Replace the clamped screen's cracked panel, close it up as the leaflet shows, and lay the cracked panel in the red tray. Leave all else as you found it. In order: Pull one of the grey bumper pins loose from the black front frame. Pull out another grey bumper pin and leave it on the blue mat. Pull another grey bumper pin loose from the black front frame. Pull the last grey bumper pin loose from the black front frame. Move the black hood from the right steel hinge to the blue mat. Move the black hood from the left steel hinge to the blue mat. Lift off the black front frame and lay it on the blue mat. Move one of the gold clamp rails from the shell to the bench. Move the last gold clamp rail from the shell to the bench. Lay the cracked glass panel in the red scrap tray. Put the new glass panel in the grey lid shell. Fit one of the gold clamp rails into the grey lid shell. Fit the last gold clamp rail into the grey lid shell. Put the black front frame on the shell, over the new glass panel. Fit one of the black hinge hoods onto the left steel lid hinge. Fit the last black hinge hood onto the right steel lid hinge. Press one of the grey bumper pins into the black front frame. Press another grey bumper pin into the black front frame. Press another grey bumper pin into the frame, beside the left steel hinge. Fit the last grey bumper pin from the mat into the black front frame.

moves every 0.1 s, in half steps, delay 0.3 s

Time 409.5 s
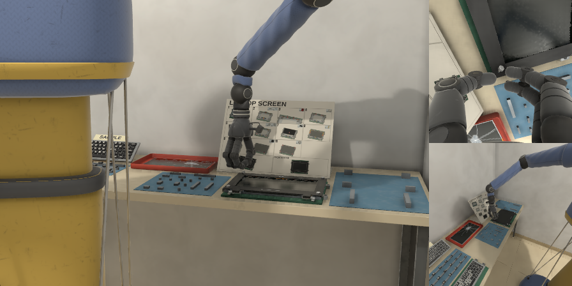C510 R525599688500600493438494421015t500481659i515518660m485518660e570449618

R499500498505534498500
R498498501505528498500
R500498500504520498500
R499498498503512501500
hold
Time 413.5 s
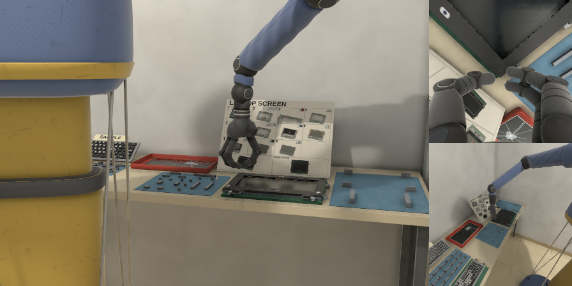C510 R525597689500600500410500456023t500477659i515522660m485522660e573450613

R486484504500532500500
R485488505500538500500e492502512
R482488504500540500500t500500499
R480488504500540500500
R482490504500540500500
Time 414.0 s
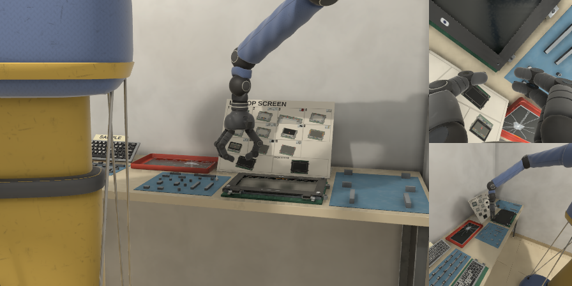C510 R523592690500600500404500472048t500464660i515534660m485534660e573449612

R481488506500540500500
R482488504500540500500
R482488504500536500500
R485490505500530500500
R487492501500522500500
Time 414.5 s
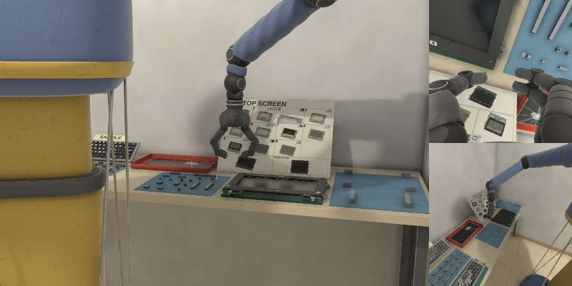C510 R518589691500600500400500509048t500464659i515535660m485534660e572449614

R493494499500514500500
hold
R497496499500502500500
hold
hold
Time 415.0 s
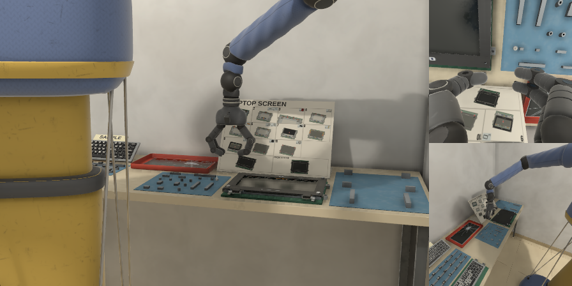C510 R516588692500600500405500530048t500464659i515535660m485534660e571450615

R497498497500496500500t500504500i500496500m500496500
R494502496500490500500t500505500i500495500m500495500e495498509
R491504493500482500500m500495500
R486506493500474500500t500506500i500495500m500495500
R484508494500468500500i500495500m500495500
R482512493502464499500t500501500i500499500m500499500
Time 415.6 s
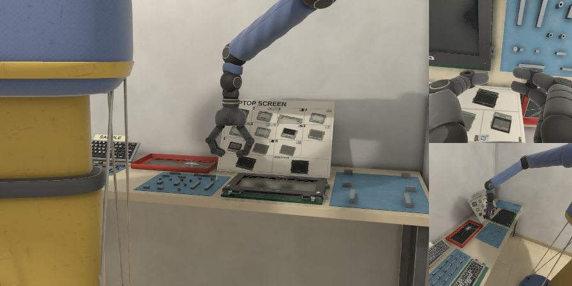C510 R515589692500600500403500526041t500468659i515531660m485531660e571450616

R483512492502462499500t500501500i500498500m500498500
R483512490500462500500t500499499i500499500
R483512490500462500500t500500499
R481514491500460500500
R481512491500460500500t500501500i500499500m500499500e489502516
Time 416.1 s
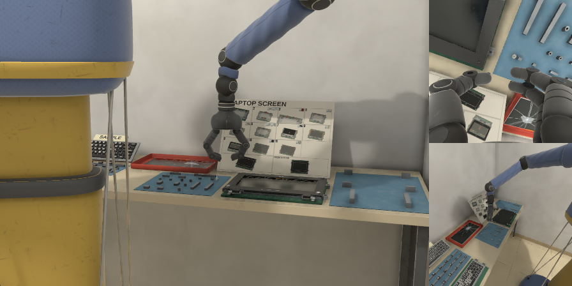C510 R511592691500600500400500495032t500472659i515527660m485526660e570451617

R481512491500462500500
R481512491502462499500t500501500
R481512491502462499500m500501500
R483512490500462500500
R481512491500460500500
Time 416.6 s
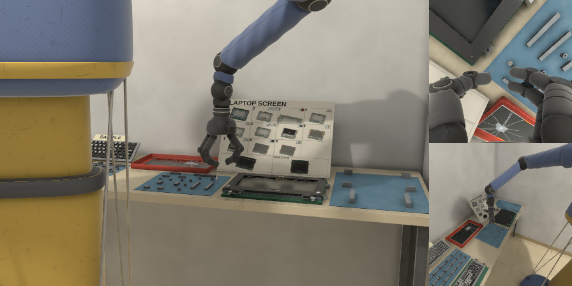C510 R507596689500600500408500460031t500472658i515525660m485525660e567452620

R481512491500460500500
R481512491500462500500
R486510493500468500500
R489508494502476499500e493500509
R494512496502486499500
